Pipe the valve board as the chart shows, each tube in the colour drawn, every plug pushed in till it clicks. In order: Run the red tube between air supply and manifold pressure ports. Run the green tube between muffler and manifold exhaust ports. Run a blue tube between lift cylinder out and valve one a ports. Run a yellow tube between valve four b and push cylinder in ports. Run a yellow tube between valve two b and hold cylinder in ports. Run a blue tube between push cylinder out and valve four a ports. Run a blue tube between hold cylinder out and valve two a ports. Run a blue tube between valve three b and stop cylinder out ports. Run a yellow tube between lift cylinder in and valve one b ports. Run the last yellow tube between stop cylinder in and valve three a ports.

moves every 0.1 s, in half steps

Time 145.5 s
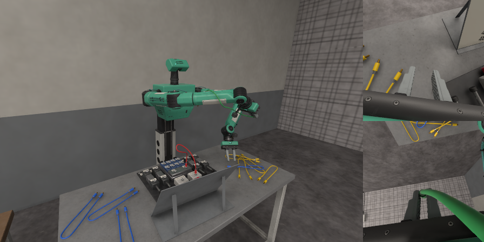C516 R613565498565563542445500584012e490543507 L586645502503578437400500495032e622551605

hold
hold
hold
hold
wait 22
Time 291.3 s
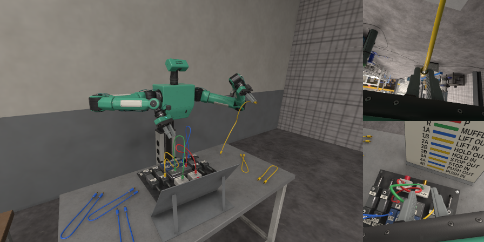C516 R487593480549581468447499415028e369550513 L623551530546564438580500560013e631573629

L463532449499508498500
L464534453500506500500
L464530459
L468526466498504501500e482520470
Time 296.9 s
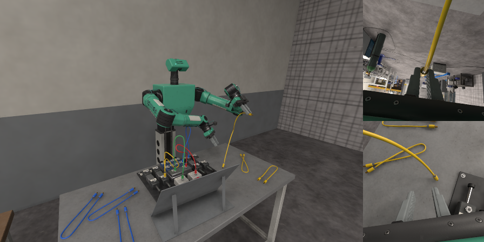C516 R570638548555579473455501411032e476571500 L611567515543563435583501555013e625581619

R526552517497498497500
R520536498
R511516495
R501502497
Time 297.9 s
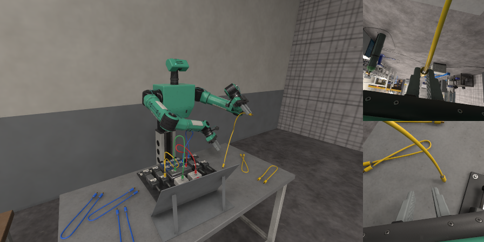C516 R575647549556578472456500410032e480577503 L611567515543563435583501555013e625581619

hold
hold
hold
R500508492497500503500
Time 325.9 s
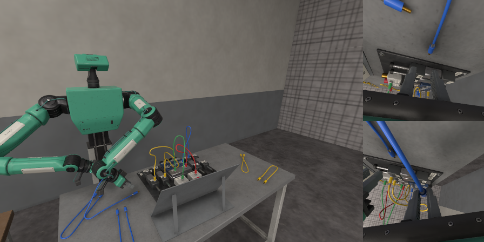C516 R397647469572554544433534566012e269605423 L430656450549573548431499573028e457564485

R497494503 L443518480516502478500e396544455
L459518496512502484500
L475514508507500489500
L488508510505500494500
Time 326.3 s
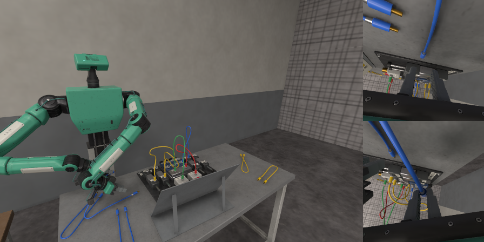C516 R397647469572554544433534566012e269605423 L422660449556563554431500573028e441572479

hold
hold
hold
hold
R501498504
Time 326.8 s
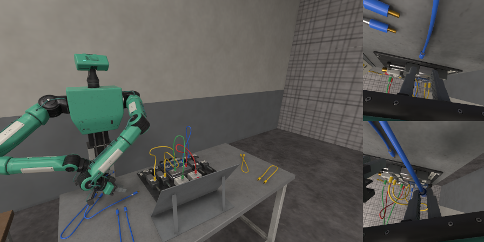C516 R397647469572554544433534566012e269605423 L421660449557562554432500573028e440573478

R504500505 L503498503
hold
L503498503
R499498503
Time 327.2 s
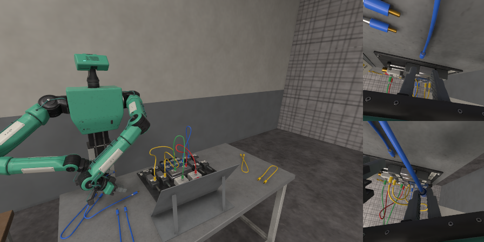C516 R398647469572554544433534566012e269605423 L422660449557563554432500573028e440573478

hold
L504500505
R501498504 L516508516
L529520526498502501500
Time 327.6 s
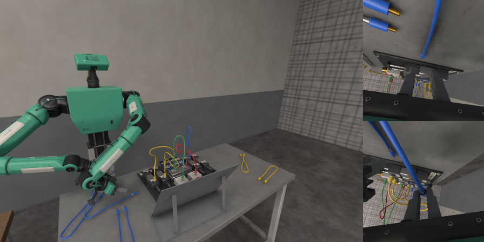C516 R397647469572554544433534566012e269605423 L423661450557562554432500573028e442573479

L543530537498504501500
L547534542500506500500e534506516
L538534534
L524532522498502501500
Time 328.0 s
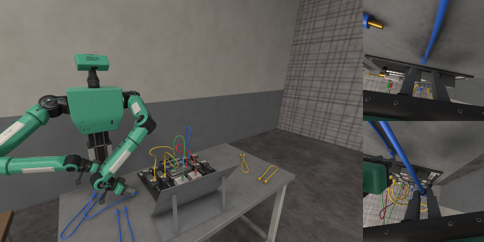C516 R398647469571554544433534566012e269605423 L432668458558563551434500575028e449575482

L510530512
L504528507
L501516504
L501504502
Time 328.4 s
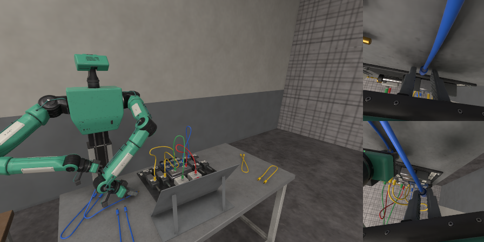C516 R397647469572554544433534566012e269605423 L434674459558563551434500575028e449578483

hold
hold
L499498503500500500472
hold
hold
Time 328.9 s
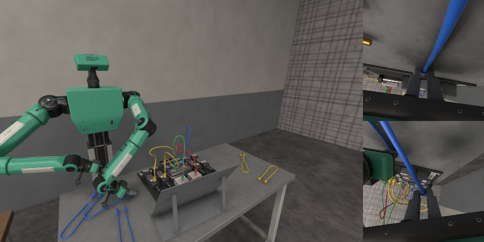C516 R397647469572554544433534566012e269605423 L433674459558563551434500575013e449578483

L501498504
R503496503497500499500
R509490508491496497500
R517484514486494496500 L501496502
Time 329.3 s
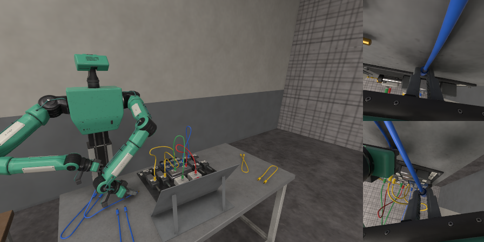C516 R399646469572555543433538563012e270605423 L433674459558563551434500575013e449578483

R527474519479490494500 L500482500497494505500
R534466523472486492500 L497466499495490512500
R535460525469484493500 L497450499493484517500e542460514
R532458523467482496500 L496438499490478522500e552452519
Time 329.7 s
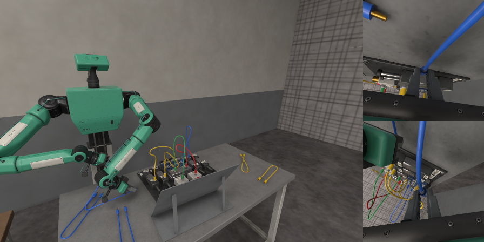C516 R406638474570560539429553547012e279606420 L433666458548571553428497569013e454573485

R530456522467482496500 L500428500486476523500
R528456523469480493500 L506426505484476524500
R527456521469480493500 L514424512480478523500
R527456521469480495500 L521426521477480522500
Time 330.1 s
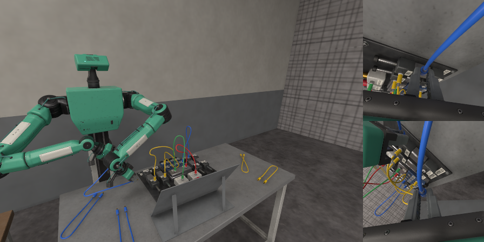C516 R412629477567565534427564522012e292604416 L434650459526584548418492557013e470562494

R530456522467480496500e573464477 L527426525477480522500e583448577
R531456524467480496500 L530428528477478522500
R531456524470480497500 L534426527475480520500
R531456524470478497500 L534426527474480518500
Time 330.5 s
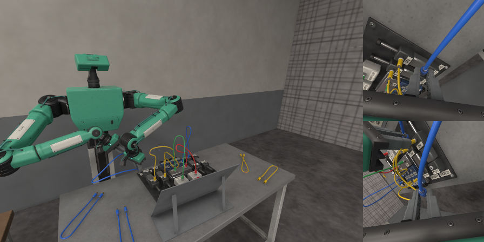C516 R418620482565571528427568495012e308596412 L441635465506594533412489546013e488551513

R531456524469478495500 L534424529474480517500e559464603
R531456524471478494500 L537424530474478517500e553468609
R531456526472476496500 L537422530473478515500e547472615
R533456525470476497500 L539422530473480515500e535480613
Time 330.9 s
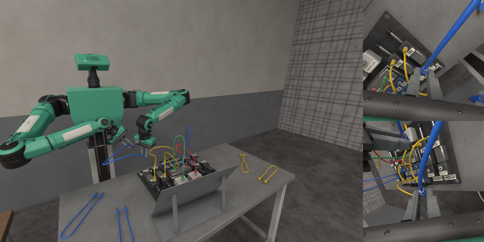C516 R426611487562575523433566468012e324585411 L449618471491599513407487534013e500544538

R536458529472476496500 L539422532475480514500e531488618
R539462530473476494500 L540422534475478514500e522490619
R542466533473476494500 L542426539473478513500
R545470536473476494500 L542432548472480511500
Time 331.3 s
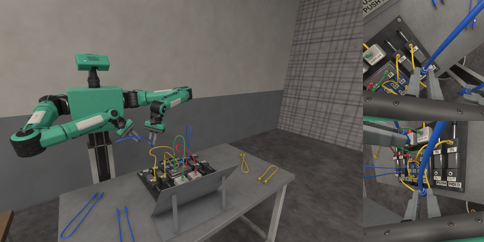C516 R435603494561577519443559443012e341574413 L459602479480598491404483522013e506541565

R550472539474474496500 L546436559472480511500
R554476540474472496500 L548444567471480509500
R559480540475472493500 L549456575471482509500
R561486540475472493500 L547470582473484506500
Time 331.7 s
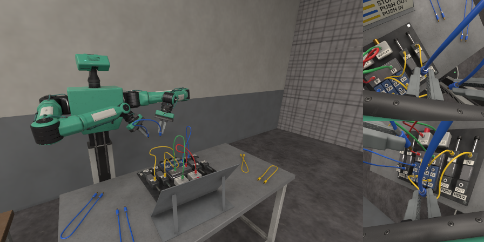C516 R448599502561578516459548422012e357563420 L470591494477591467403480512013e503547598

R557498535475474495500 L543494585476486503500
R549512531477474493500 L538520582477488499500
R534536521477472493500 L530550568480492496500
R520556510475472493500 L522574550483498493500
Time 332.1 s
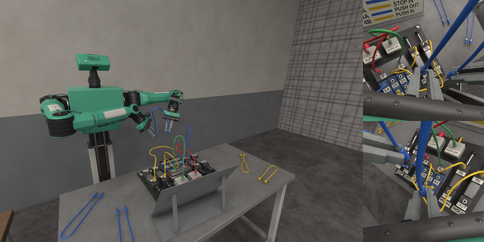C516 R458604508561578514478533408012e367559427 L479598510481585450402483508013e489555627

R507574502475472493500 L510590524484502490500e461516550
R500584500475472495500 L502600506488504487500e482508522
R496588499477474495500 L500604500489504487500e495506504
R496590499477474493500 L497604499488504489500e505498494
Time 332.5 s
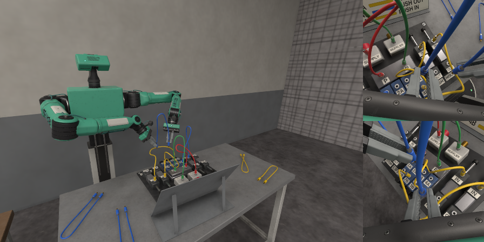C516 R459623508561578512499516401012e369563429 L480621512486581443401492512013e484558634

R496592501475472493500 L498604501488504489500
R497590503477474495500 L498602501490504488500
R496588501484482497500 L496596501493502492500
R496584499491490499500 L496586499
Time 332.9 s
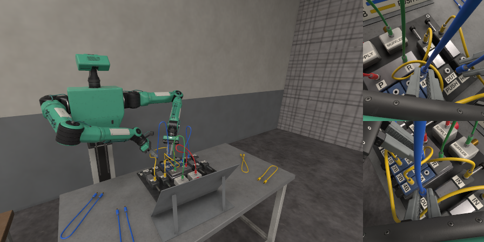C516 R459643508562578511516501401012e371570432 L480643512490578438401499515013e488557629

R496566499 L496566499499502498500
R496544501 L496544499
R496520501 L496520501
hold
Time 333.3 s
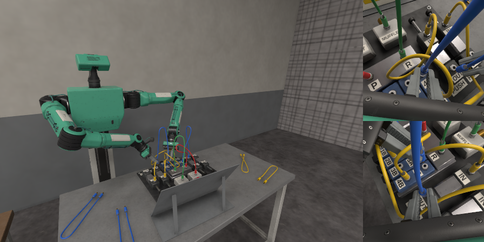C516 R459651508562578511516500401012e371577434 L480651512490578438401500516013e492557623

hold
hold
hold
hold
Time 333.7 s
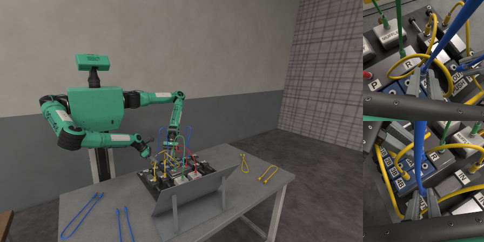C516 R459651508562578511516501401012e371577434 L480651512490578438401500516013e492557623

R496496499 L495498497
hold
R496498499 L495498497
hold
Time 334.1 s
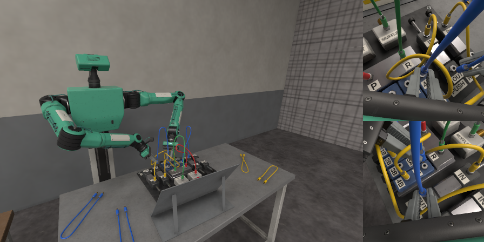C516 R459651508562578511516500401012e371577434 L480651511490578438401500516013e492557623

L496498499
hold
R495500497 L496500499
R495508489 L494510500
R493514485 L492518500
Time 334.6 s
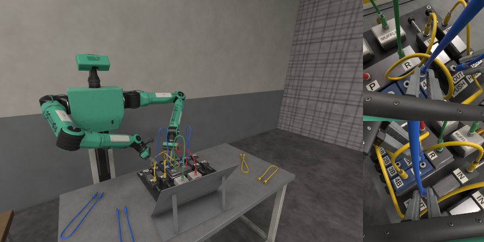C516 R459653506562578511516500401012e370577433 L479653511490578438401500516013e493558622

R495516489 L494518500
R496514495 L496514499
R497514499 L496512501
R498510501 L496510501
